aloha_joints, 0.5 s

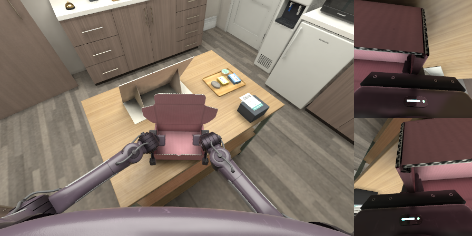R joints 1 15 -33 92 10 -57 26, 513 -117 840, 53 1 -85, -1 100 0, 9. L joints 11 29 -49 94 -1 -58 56, 508 119 842, 54 1 -84, -1 100 0, 9. Torso joints 862. Base. Camera 128 0 1562, 58 2 -82, 3 -100 0
[0.192, 0.506, -0.851, 1.634, -0.018, -1.015, 0.984, 0.08, 0.009, 0.262, -0.572, 1.607, 0.177, -0.996, 0.461, 0.08, 0.862, 0.000, 0.000, 0.000]

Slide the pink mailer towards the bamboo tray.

[0.189, 0.512, -0.856, 1.640, -0.007, -1.016, 0.985, 0.00, 0.008, 0.266, -0.582, 1.614, 0.188, -1.001, 0.460, 0.00, 0.862, 0.055, -0.080, 0.058]
